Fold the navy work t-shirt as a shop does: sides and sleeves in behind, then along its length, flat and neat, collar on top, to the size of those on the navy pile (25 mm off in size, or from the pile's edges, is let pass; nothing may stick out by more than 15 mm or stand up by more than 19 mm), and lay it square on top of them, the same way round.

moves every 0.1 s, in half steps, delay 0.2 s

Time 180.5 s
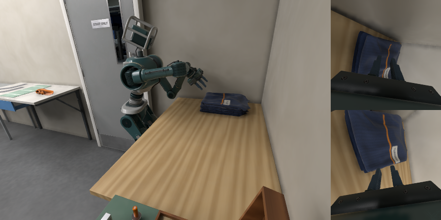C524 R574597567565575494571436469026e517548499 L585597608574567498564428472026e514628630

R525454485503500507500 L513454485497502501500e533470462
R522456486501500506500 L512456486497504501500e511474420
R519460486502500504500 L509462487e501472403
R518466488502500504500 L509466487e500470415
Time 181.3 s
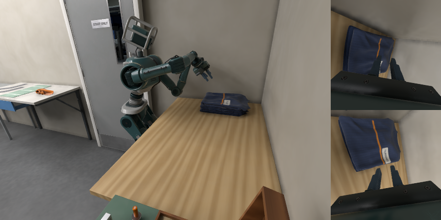C524 R582582562560580496575442467026e515542497 L589582603572569494565429472026e521615606

L500500500
hold
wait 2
R501500498
hold
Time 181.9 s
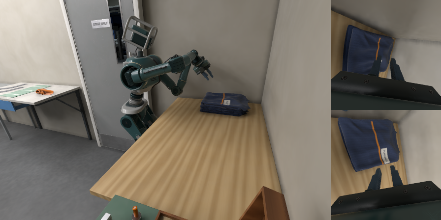C524 R582582562560580496575442467026e515542497 L589582603572569494565429472026e521614605

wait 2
R501512503501500503497 L503512502502498501500
R501526506501500503495 L505524503503498502496
R502536508 L507534505502500504500
R502540508502500501497 L508538506504500505493
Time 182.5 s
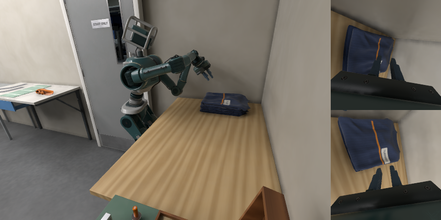C524 R582585563559581497575443467021e516543498 L590585603572570496566430471026e520615605

R502544508502500504500 L511544505504498505500
R502550508502500504496 L513548506505498506491
R502552511 L513554506505498506500
R502556511501500503497 L512556508505498506496
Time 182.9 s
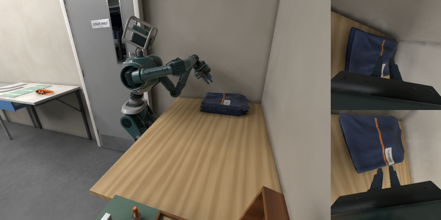C524 R583593564558582497576445466014e517548499 L592593604569572498568434470015e517619608

R502556511502498504500e508522510 L512556508505498506500e478518507
R502558511502498504497 L514556507504498508500
R501558513 L513556506504498508500
R501558513501500503500 L513556509505498506496
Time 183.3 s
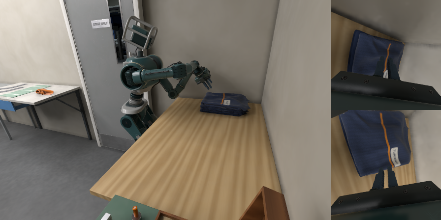C524 R583607567556583499578447467007e519553501 L595606606565576502573439468011e513623610

R502554511502500504500 L513554509505498506500
R502550508502500504493 L511550505505498506495
R502546508 L509544504504498505500
R500542510502500501500 L508542506504498505500
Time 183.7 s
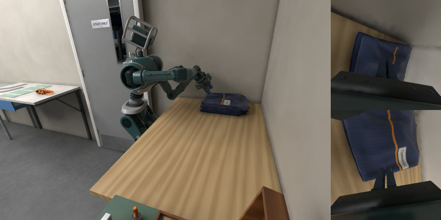C524 R584617569554584499579449466000e520559504 L598616607562579506576443467000e510626613

R500538507 L508536506504498505500
R501530506501500503500 L507530505
R501522503 L503522502502500501500
R501516503 L502516501
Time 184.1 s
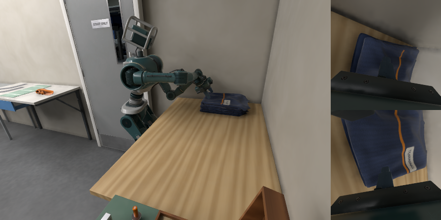C524 R584625571553585500580450466000e520564506 L599624608559580508578446467000e509627614

R500518500 L501516498e491504496
R500520500 L500520500
R500522500 L500522500
R500520500 L500522500
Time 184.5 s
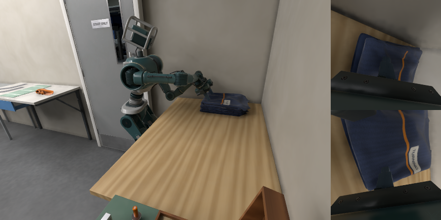C524 R584629571552585500580451466000e520566506 L600628608559580509578447467000e507628614

R500518500 L500518500
R500514500 L500514500
R500510500 L500508500
R500504500
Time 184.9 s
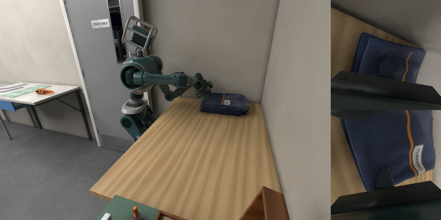C524 R584633571552585500580451466000e520568507 L600632608559580509578447467000e505629615

hold
hold
R500504500 L500508500
R500510500 L500512500
hold
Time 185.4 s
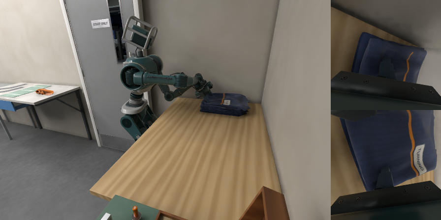C524 R584633571552585500580451466000e520568507 L600632608559580509578446467000e505629615

L499510502
hold
hold
L499506502
R499504502 L499504502
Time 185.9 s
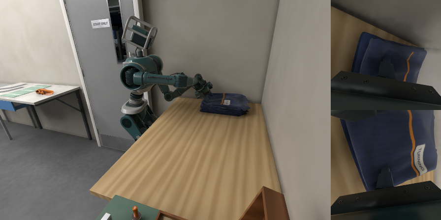C524 R584634571553585500580450466000e520569507 L600632608560580509577446467000e505630615

R497504501 L496504502
R496504502 L495506504
R496504502 L493506503
R493504503 L492504504
R492504504 L492504504
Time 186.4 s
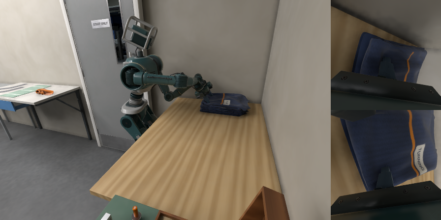C524 R583634571553585500580450466000e520569507 L599632608560580509577446467000e504630616

R491504503 L491504506
R489504505 L489504505
R491504503 L489504505e496504512
R492504504 L491506503e499506519
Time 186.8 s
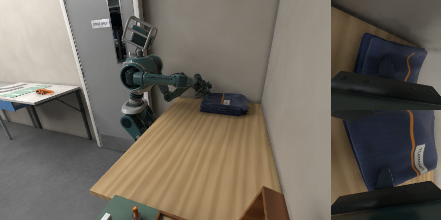C524 R582633572553585500580450466000e520569507 L597632609559580509577446467000e503631616

R492504504 L492506504e500506522
R492504504 L492504504
L492504504
hold
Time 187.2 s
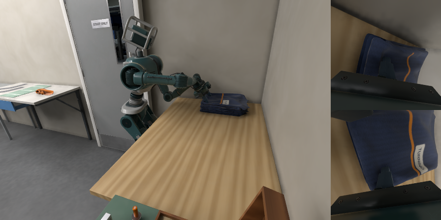C524 R581633572553585500580450466000e520568507 L596632610560580509577446467000e503632619

hold
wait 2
R496492502 L497492501
R496480502 L498480499
R499472502 L498472499
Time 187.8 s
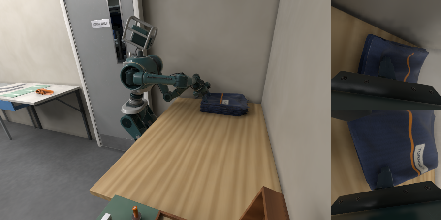C524 R580633572553585500580450466000e520568507 L595632610559580509577446467000e503632619

R501470498 L499470497
R501466496 L499466494498500499500
R503460492499500497500 L500460493
R505454489 L498454492498502496500
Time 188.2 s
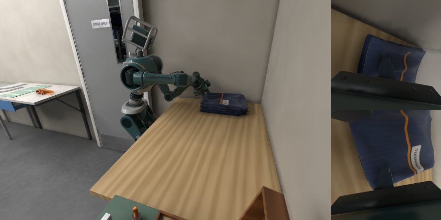C524 R580627572552585500580451466000e520565505 L595626609559580508577446467000e506630618

R507446486498500496500 L498446489496502495500
R507436483 L497438486495502494500
R507432483498500496500 L497434486495502494500
R508428481498500496500 L497430486495502494500
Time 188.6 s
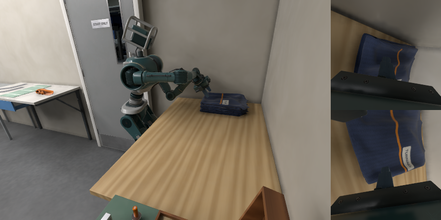C524 R581615569554584499579448467000e520559503 L595614607562578506575443467000e511627616

R507426483498500496500 L499428487493502493500e530472477
R508428481498500496500 L499430487493502493500e530470474
R508430481498500496500 L497432486495502494500
R507436483499500497500 L497436486496502495500
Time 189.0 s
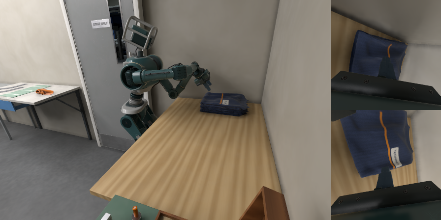C524 R583602566557582498577446467000e518551500 L594601605566576501572438469000e517621612

R506442485499500497500 L498442489496502495500
R506450487499500497500 L498452492496500495500
R505460489e494474498 L500462493495500497500
R503476495498500499500 L501476496
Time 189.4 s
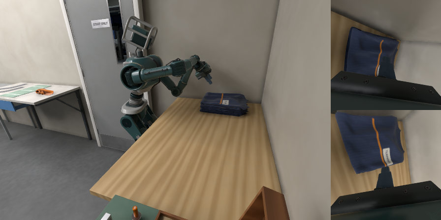C524 R584589562559581498576444468000e516545498 L593588602568573498569434470000e523615609

hold
hold
R500500500 L500502500
hold
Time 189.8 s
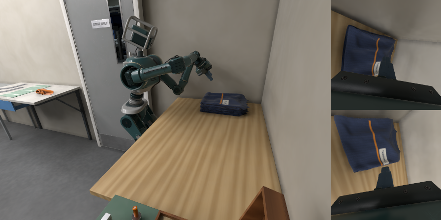C524 R585584561559581497576443468000e515543498 L593584601569572497568433471000e524613608

hold
R506504495 L511502498504504498510
R515506489498500499500 L522506496507508497500
R521510483 L529508496508510498500
R522510481498498496500 L532508495508510498508
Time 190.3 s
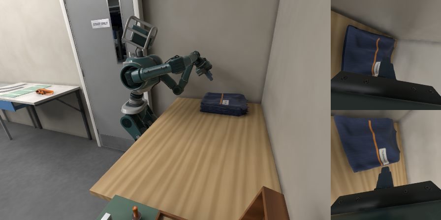C524 R586585560559580497576443468000e515543497 L596585601570572497567433468010e525613609

R525510478498498496500 L535508495510512500500
R528512478497498498500 L537508492511514498508
R531514475497498498500 L541510494512514496500
R531514475 L543512493514514497509
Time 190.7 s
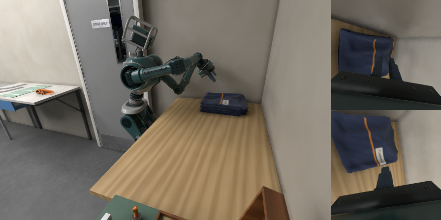C524 R591587557561579496575441470000e515545496 L602586600570572496564435459022e527612612

R534514472498498496500 L547512491514516497500e513490509
R536514472498498496500 L550512491514516497510e514488507
R538516470497498498500 L552512492514518497500
R538516470497498498500 L552512492515518496511
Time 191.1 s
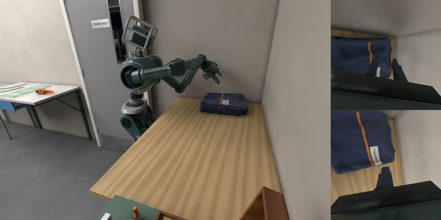C524 R597590551562578496574439472000e516548495 L611589598571571495558439446040e530610614

R538516470496496495500 L553512493515518496500
R539514468496496495500 L554514491515518496511
R539516468496498495500 L554512491517518497500
R539516471 L553514490517520497511
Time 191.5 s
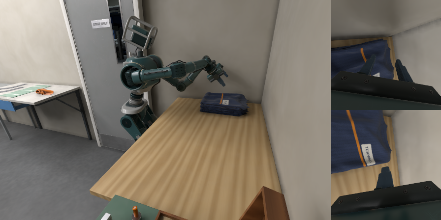C524 R607593544565576495573436476000e516551495 L624591596572570494547446431064e534606618

R538516470497498498500 L554512491515520496500
R539516468495498497500 L553512493515518496511
R538516470496498495500 L550512491514516497500
R536514472498498496500 L550512491514516497509
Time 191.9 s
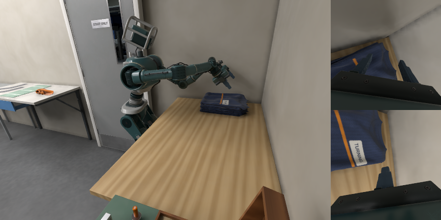C524 R614596538566575494572435478000e517554497 L634594595572569493537453420079e539601620

R534514472498498496500 L549510492514518497500
R533512474498498496500 L546510493514516497507
R530512477497498498500 L542508492512514496500
R529512479497498498500 L539508493512514496506
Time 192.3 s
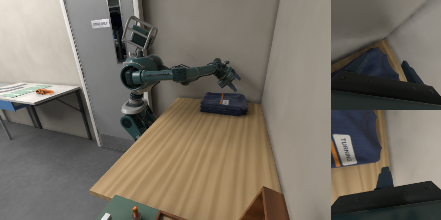C524 R621599532568573493571432480000e518557500 L645596593572569491526461412097e543592621

R526510479497498498500 L538508494509514497500
R524510480498498496500 L535508495508512498504
R521510483 L529506496508510498500
R519508486 L523504494508508498500
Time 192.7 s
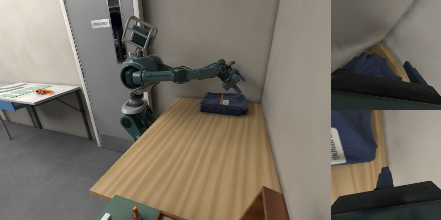C524 R627602528569572493570431483000e520560503 L653598591572568490517468407110e546584620

R512502494498500499500 L514502497
hold
hold
R500500500
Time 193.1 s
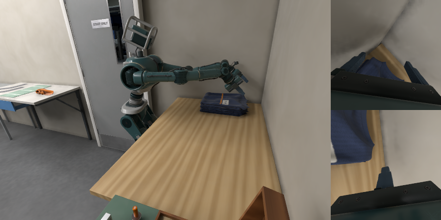C524 R630603525570571492569430484000e520561506 L657599591572568490512473405110e547577619

L500502500
hold
L500502500
hold
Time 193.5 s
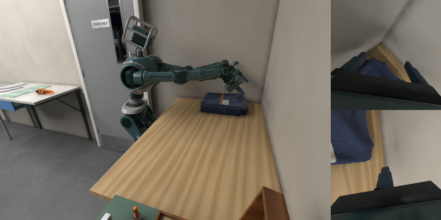C524 R630603525570571492569430484000e520561506 L657599591572568490512473405110e547578619

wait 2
R500504500 L500504500
R500514500e500514500 L500516500e498518496
R500532500e500530500 L500532500e498536496
R500546500e500546500 L499548497e498548499
R500554500e500550500 L501552498e499550502
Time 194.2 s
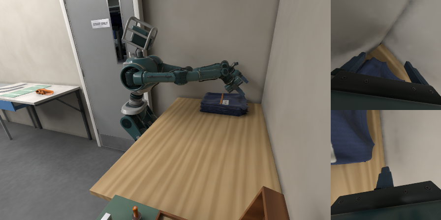C524 R630607525570571492569430483000e520564506 L657603591572568490512472405110e547581618

R500558500e500552500 L500558500e499552502
R500554500e500550500 L501554503e499552502
R500548500e500548500 L502550501e500550500
R500546500e500548500 L500544500e500548500
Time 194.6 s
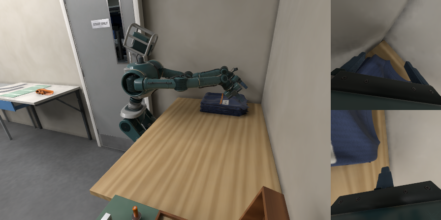C524 R630619525570571492569430484000e520575506 L657616591572568490512472405110e547592619

R500544500e500546500 L498544499e500546500
R500536500e500540500 L500536500e500542500
R500522500e499528497 L500520500e501528498
hold
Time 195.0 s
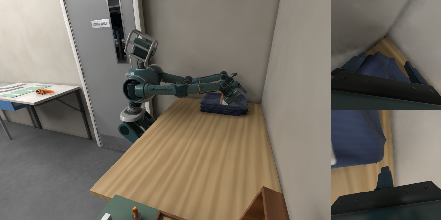C524 R630628525570571492569430484000e520585506 L657625591572568490512472405110e547602619

L500498500
hold
hold
hold
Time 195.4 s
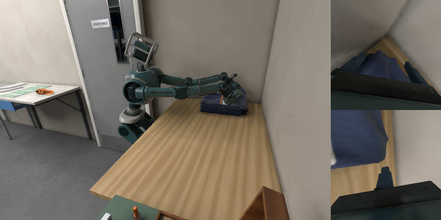C524 R630628525570571492569430484000e520586506 L657624591572568490512472405110e547603618

R500504500 L504502501502502497500
R500506500 L508504503506504495500
R502510501498500499500 L509508504510504492500
R503510499 L509508504511504491500
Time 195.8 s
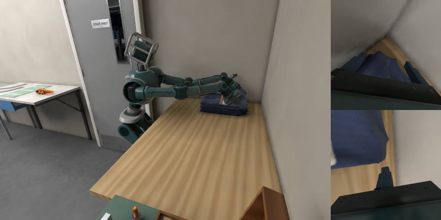C524 R630629525570571492569430484000e520586506 L658625591574567490510475404110e547603618

R503512499499502497500 L511508502510504492500
R503514499498502496500 L509504504507504493500
R503516499497502498500 L506506502
R503514499498502499500 L502514501
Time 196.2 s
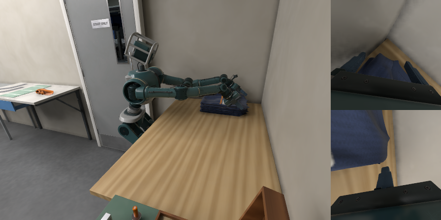C524 R631631525572569491568428484000e521588506 L660626591577563493507481402110e547604619

R503512499498502499500 L501518498
R501512498498502496500 L501520498
R501512498 L501522498
R501512498498502499500 L500522500
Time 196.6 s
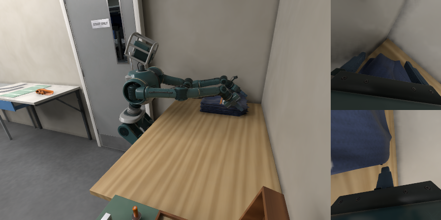C524 R631634525572568489566427484000e521589507 L661629592577563493506481402110e547605618

R503510499498502499500 L500520500
R502508501 L502516501
hold
R500502500
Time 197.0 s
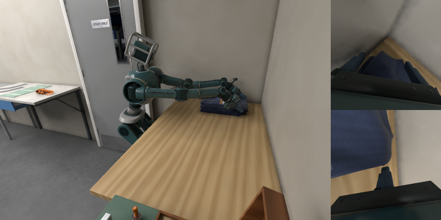C524 R632636525573567487565426484000e521590508 L661634592577563493506481402110e547605618

L500500500
hold
hold
R502500501
R502500504 L499500497
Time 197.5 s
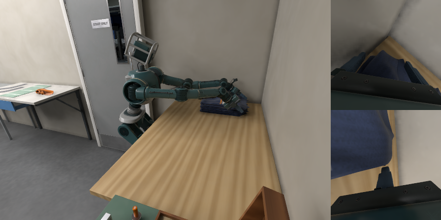C524 R632636525573567487565426484000e521590508 L661634591577563493506481402110e547605618

R503500507 L498500496
R503500507 L498500496
R504500508 L498500496
R504500508 L499500494
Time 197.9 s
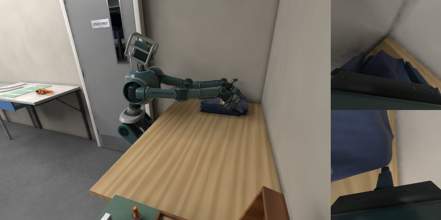C524 R632636526573567487565426484000e521591510 L661634591577563493506481402110e547606618

R503500509 L499500494
R503500509 L498500496
R503500509 L496500495
R505500511 L496502495
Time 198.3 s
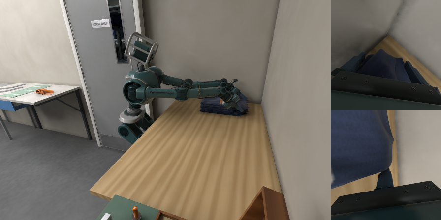C524 R633636528573567487565426484000e522591512 L660634590577563493506481402110e546606618

R505500511 L499500494
R503500509 L499500494
R503500507
R503500507 L498502496
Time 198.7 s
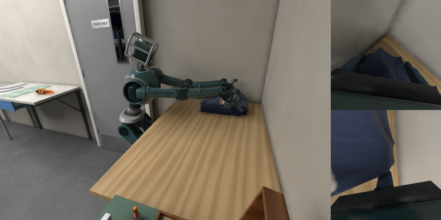C524 R634636530573567487565426484000e522591516 L660634589577563493506481402110e546606617

R504500508 L498500496
R504500505
hold
hold
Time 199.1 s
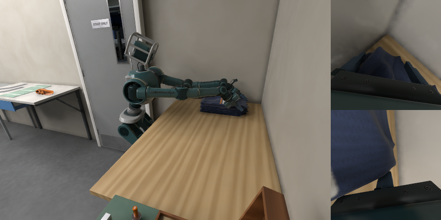C524 R635636531573567487565426484000e522592518 L659634588577563493506481402110e546606617

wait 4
L500498500
hold
hold
hold
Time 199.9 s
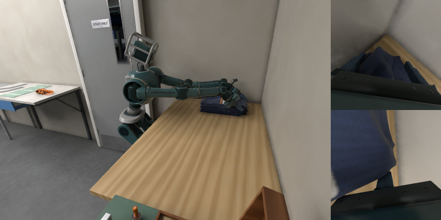C524 R635636531573567487565426484000e522592518 L659633588577563493506481402110e546606617

hold
R497500498
R496500492
R493498485
R494498481
R492496480
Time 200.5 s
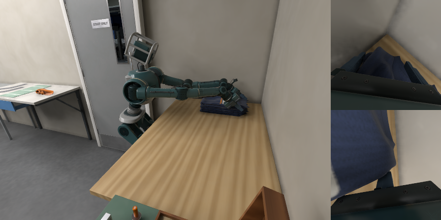C524 R634636530573567487565426484000e522591515 L659634588577563493506481402110e546606617

R494498481
R494498484
R495498487
R487494487
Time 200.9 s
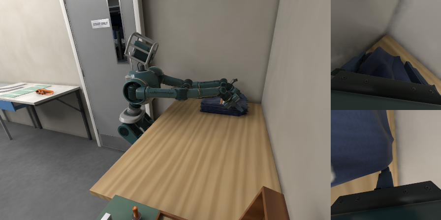C524 R632636526573567487565426484000e521590510 L659634588577563493506481402110e546606617

R480490486
R472486484
R468482480
R464480478
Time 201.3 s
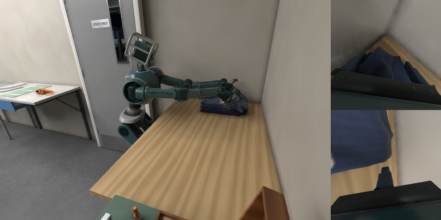C524 R629634523573567487565426484000e519588502 L659634588577563493506481402110e546606617

R464480478
R467480477
R469482478500500500500
R471484482
